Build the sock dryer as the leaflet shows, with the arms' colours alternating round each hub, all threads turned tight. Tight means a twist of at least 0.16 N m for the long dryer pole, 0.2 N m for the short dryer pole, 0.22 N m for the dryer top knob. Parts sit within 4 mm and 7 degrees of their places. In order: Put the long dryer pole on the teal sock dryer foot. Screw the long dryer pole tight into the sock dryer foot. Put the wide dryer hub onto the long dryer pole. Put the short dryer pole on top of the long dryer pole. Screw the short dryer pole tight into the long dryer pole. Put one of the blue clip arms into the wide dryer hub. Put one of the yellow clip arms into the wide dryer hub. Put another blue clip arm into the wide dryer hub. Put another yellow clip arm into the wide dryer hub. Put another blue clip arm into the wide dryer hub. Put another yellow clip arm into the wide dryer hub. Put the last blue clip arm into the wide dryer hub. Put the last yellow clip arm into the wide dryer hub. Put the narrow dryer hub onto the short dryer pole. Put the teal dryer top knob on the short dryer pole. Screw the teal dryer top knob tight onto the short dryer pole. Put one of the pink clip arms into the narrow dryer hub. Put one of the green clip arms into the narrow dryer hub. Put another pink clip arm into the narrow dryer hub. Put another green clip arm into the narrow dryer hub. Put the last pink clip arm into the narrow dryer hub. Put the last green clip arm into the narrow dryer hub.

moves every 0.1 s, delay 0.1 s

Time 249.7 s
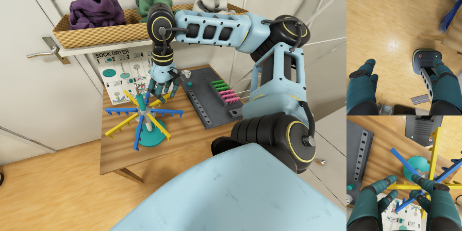C555 R495577333498600499427498432028t518478631i519522631m481522631r481479631e572533334 L381583235500600500579500561112t519566631i519434631m481434631r481566631e398535161 E462554

B511478500
B517464500
B521455500
B523452500
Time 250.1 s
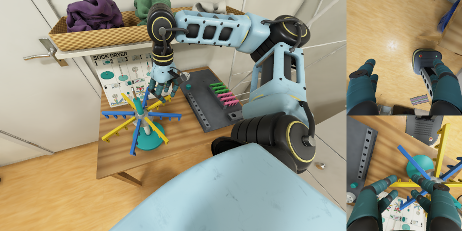C554 R495577334498600500427499432028t518478631i519522631m481522631r481479631e573533336 L382583236501600500579499561112t519566631i519434631m481434631r481566631e399535164 E462554

B522455500
B517465500
R499498495501500500500 B510480500
hold
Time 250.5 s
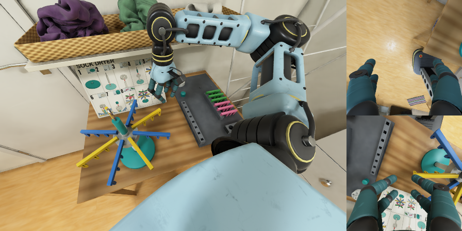C555 R495578332498600498427497432028t518478631i519522631m481522631r481479631e571533332 L381582235500600499579500561112t519566631i519434631m481434631r481566631e397534159 E462554

R498497495
hold
hold
hold
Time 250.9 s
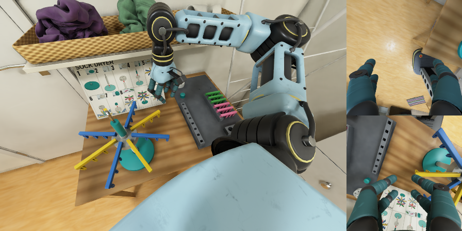C554 R495577333498600500427498432028t518478631i519522631m481522631r481479631e572533335 L381583235500600500579500561112t519566631i519434631m481434631r481566631e399534162 E462554

hold
hold
hold
hold
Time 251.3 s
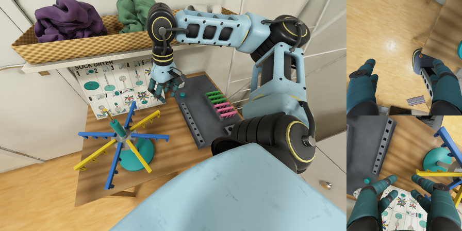C555 R495577333498600499427498432028t518478631i519522631m481522631r481479631e572533334 L381583235500600500579500561112t519566631i519434631m481434631r481566631e398534161 E462554

hold
hold
R505506507501493500500t500489500i500511500m500511500r500488500
R508513515502484500500t500477500i500523500m500523500r500476500
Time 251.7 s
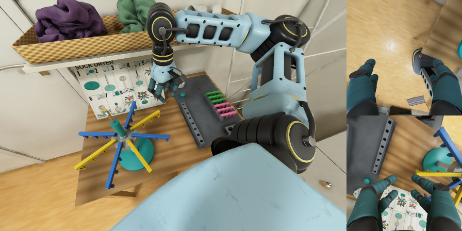C555 R495577333498600499427498432028t518478631i519522631m481522631r481479631e572533334 L381583235500600500579500561112t519566631i519434631m481434631r481566631e398535161 E462554

R514522526504473501500t500475500i500526500m500526500r500474500
R518528534505464501500
R522535542506456500500
R524541547507450499500r500496500
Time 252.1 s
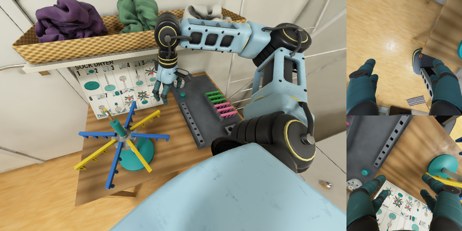C555 R499584341497600502449500414077t518453631i519546631m481546631r481454631e576537333 L381583235500600500579500561112t519566631i519434631m481434631r481566631e398535161 E462554

R526545549508447498500
R527547548509445497500
R529549545509445496500
R529550543510445495500
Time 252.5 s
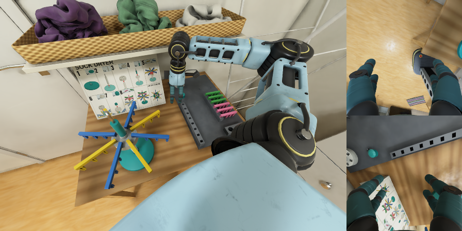C555 R507599358496600508510508401083t518451631i519550631m481549631r481450631e583544330 L381583235500600500579500561112t519566631i519434631m481434631r481566631e398535161 E462554

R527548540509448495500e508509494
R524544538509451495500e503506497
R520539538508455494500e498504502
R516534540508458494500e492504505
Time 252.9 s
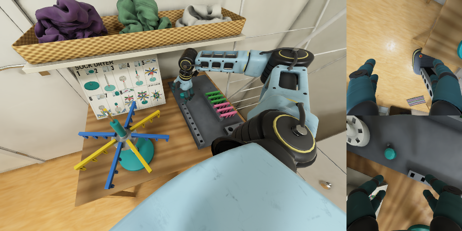C555 R517618375494599515573514434083t518451631i519550631m481550631r481450631e585548329 L381583235500600500579500561112t519566631i519434631m481434631r481566631e398535161 E462554

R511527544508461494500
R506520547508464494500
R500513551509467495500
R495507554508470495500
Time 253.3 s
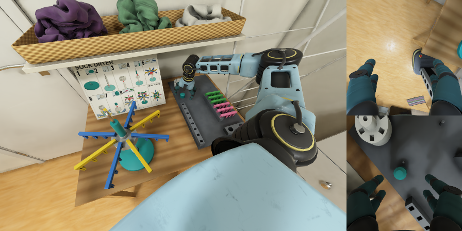C555 R521627389493598519595512471083t518451631i519550631m481550631r481450631e581549332 L381583235500600500579500561112t519566631i519434631m481434631r481566631e398534161 E462554

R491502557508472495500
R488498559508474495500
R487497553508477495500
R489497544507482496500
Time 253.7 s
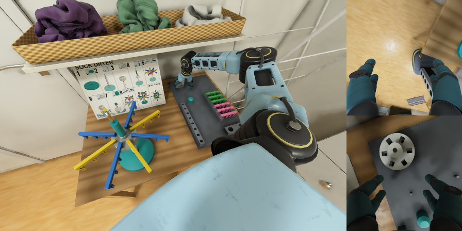C555 R519629409492597524600507507083t518451631i519550631m481550631r481450631e568551337 L381583235500600500579500561112t519566631i519434631m481434631r481566631e398534161 E462554

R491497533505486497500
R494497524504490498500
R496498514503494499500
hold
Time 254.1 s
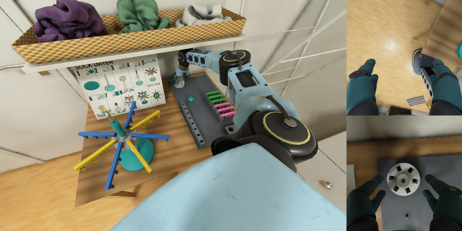C555 R516629422491596528596501527083t518451631i519550631m481550631r481450631e554555340 L381583235500600500579500561112t519566631i519434631m481434631r481566631e398534161 E462554

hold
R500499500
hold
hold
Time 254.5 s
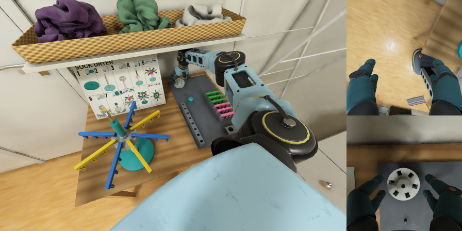C555 R515628424491595529596500529083t518451631i519550631m481550631r481450631e551556340 L381583235500600500579500561112t519566631i519434631m481434631r481566631e398534161 E462554

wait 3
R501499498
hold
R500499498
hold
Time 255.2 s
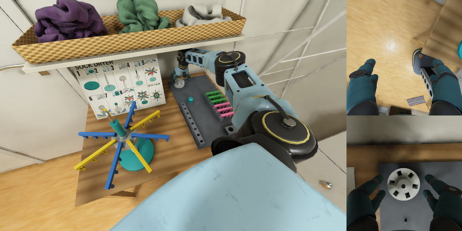C555 R515628424491595530596500529083t518451631i519550631m481550631r481450631e552556340 L381583235500600500579500561112t519566631i519434631m481434631r481566631e398534161 E462554

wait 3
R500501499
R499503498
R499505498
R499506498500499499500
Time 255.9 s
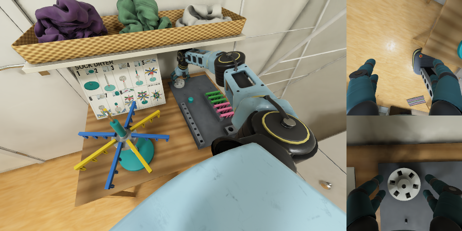C555 R515629424491595530596501529083t518451631i519550631m481550631r481450631e551557340 L381583235500600500579500561112t519566631i519434631m481434631r481566631e398534161 E462554

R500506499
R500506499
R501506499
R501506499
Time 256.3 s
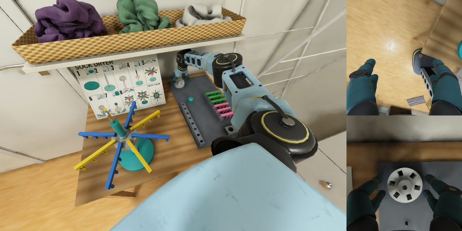C555 R515631424491595529596500529083t518451631i519550631m481550631r481450631e550558340 L381583235500600500579500561112t519566631i519434631m481434631r481566631e398534161 E462554

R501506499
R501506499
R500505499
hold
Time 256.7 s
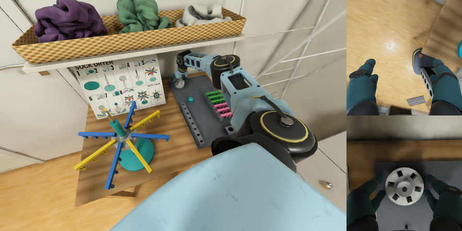C555 R515634424491595529596500529083t518451631i519550631m481550631r481450631e549559340 L381583235500600500579500561112t519566631i519434631m481434631r481566631e398534161 E462554

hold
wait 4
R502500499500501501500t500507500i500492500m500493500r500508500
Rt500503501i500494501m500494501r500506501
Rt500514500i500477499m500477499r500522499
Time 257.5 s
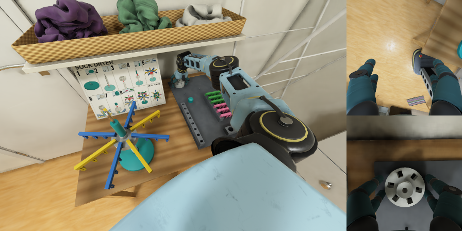C555 R515635424491595529596500529080t518452631i519548631m481548631r481452631e548560340 L381583235500600500579500561112t519566631i519434631m481434631r481566631e398534161 E462554

R501499498t500504500i500495500m500495500r500505500
Rt500503500i500502500m500496500r500498500
Rt500508499i500484498m500486498r500516498
Rt500521496i500464492m500467493r500535492
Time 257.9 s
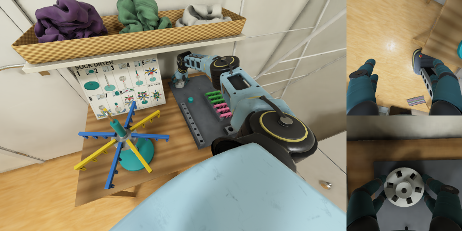C555 R515635424491595529596500529068t518458632i519542631m481541631r481457631e549560340 L381583235500600500579500561112t519566631i519434631m481434631r481566631e398534161 E462554

Rt500532492i500451483m500453484r500549483
R500498499t500527494i500457486m500458487r500543487
R500496499501500500500t500520497i500465491m500466492r500534492
R501491499t500515498i500472495m500473495r500527495
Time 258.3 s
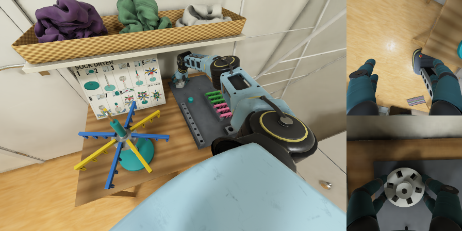C555 R515635424491595529596500529062t519461631i519540631m481539631r481461631e549559340 L381583235500600500579500561112t519566631i519434631m481434631r481566631e398534161 E462554

R503486498t500511499i500478497m500479497r500521497
R510485494t499509500i500481498m500482498r500518498
R518488488t499508500i500483499m500484499r500516499
R531493479500501499500t499508500i500484499m500485499r500516499
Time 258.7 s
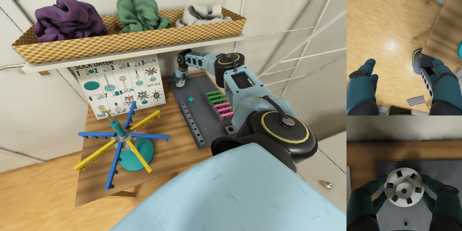C555 R517631423491595530596500529064t519460631i519540631m481540631r481459631e556556340 L381583235500600500579500561112t519566631i519434631m481434631r481566631e399534161 E462554

R541498472t500510499i500481498m500483498r500519498e552486490
R547500468t500513499i500478497m500480497r500523497
R546501466499500499500i500476496m500478497r500524496
R538497464499501498500
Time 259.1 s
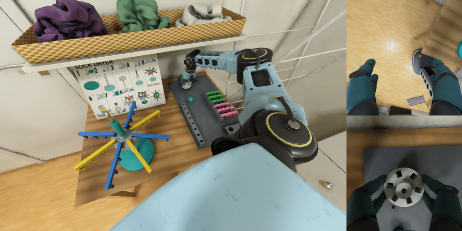C555 R528629415492595531596499528064t519460631i519540631m481540631r481459631e571551336 L381582235500600500579500561112t519566631i519434631m481434631r481566631e398534161 E462554

R528492461499502498500i500478497m500479497r500523497
R515483457499503499500t499512499m501480497r501521497
R503475453499504500500i501479497m501481497
R490468451499505500500t499511499i501480497
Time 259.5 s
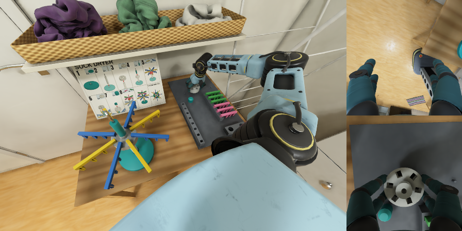C555 R539627401495595531597497526063t519460631i519540631m481539631r481459631e587550327 L381582235500600500579500561112t519566631i519434631m481434631r481566631e398535161 E462554

R481465451499505500500i501480497r501520497
R473462453499506500500i501480497
R469461454499506500500i501480497
R466460456499506500500
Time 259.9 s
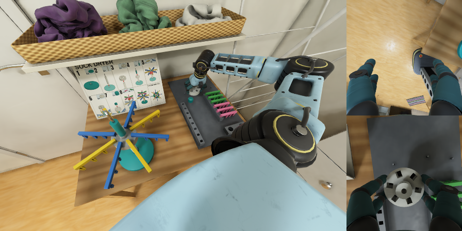C555 R533615385496595531598498520064t519460631i519540631m481539631r481459631e595550321 L381582235500600500579500561112t519566631i519434631m481434631r481566631e398535161 E462554

R464460457499505501500
R462461459499505501500
R462461459499505501500e479485516
R461461459499506500500
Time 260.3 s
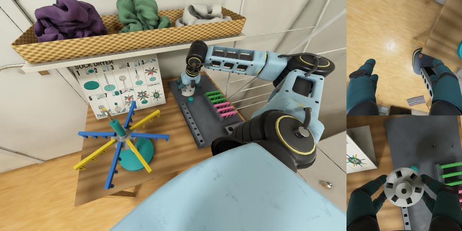C555 R521601370497595531599499513064t519460631i519540631m481539631r481459631e593548323 L381582235500600500579500561112t519566631i519434631m481434631r481566631e398535161 E462554

R461461459499506500500
R462462458499505500500
R462462457499505501500
R462462457499505501500
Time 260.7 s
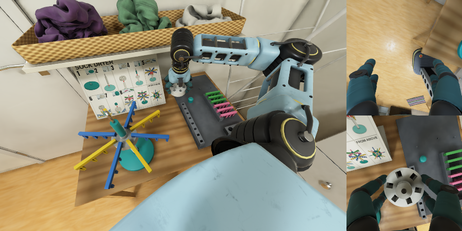C555 R505586354499595531600499505063t519460631i519540631m481539631r481459631e580540331 L381583235500600500579500561112t519566631i519434631m481434631r481566631e398535161 E462554

R461463457500505501500i501480497m501482497r501521497e454469514
R461464456500505501500
R462464455499505500500
R462465454499504500500i501480497m501482497r501520497
